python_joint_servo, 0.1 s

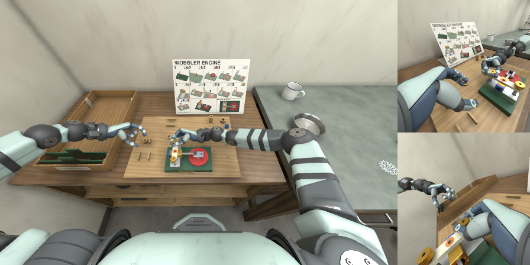R joints 83 24 62 87 -21 -28 -16, 443 117 104, -63 76 -16, 77 64 0, 0, tips 14 28 103, 15 39 101, 5 42 56, -9 35 50. L joints 148 78 22 112 22 -33 -47, 439 245 141, -25 -68 -69, -94 35 0, 44, tips 12 -11 105, 20 -67 105, 5 -68 105, -8 -34 55. Torso joints 750. Base. Head 0 53. Camera 130 3 595, 60 0 -80, 0 -100 0
right.servo_j([1.441, 0.410, 1.080, 1.517, -0.359, -0.486, -0.271])
right.gripper.move(0.000)
right.move_thumb(0.014, 0.028, 0.103)
right.move_index(0.015, 0.039, 0.101)
right.move_middle(0.005, 0.042, 0.056)
right.move_ring(-0.009, 0.035, 0.050)
left.servo_j([2.576, 1.357, 0.381, 1.950, 0.389, -0.571, -0.816])
left.gripper.move(0.044)
left.move_thumb(0.012, -0.011, 0.105)
left.move_index(0.020, -0.067, 0.105)
left.move_middle(0.005, -0.068, 0.105)
left.move_ring(-0.008, -0.034, 0.055)
torso.move(0.750)
base.move(0.000, 0.000, 0.000)
head.move(-0.001, 0.919)

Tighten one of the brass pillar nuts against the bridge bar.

right.servo_j([1.437, 0.469, 1.073, 1.672, -0.376, -0.229, -0.309])
right.move_thumb(0.019, 0.069, 0.076)
right.move_index(0.022, 0.011, 0.079)
right.move_middle(0.005, 0.039, 0.055)
right.move_ring(-0.009, 0.035, 0.048)
left.servo_j([2.577, 1.358, 0.381, 1.950, 0.390, -0.571, -0.817])
base.move(0.000, 0.000, 0.001)
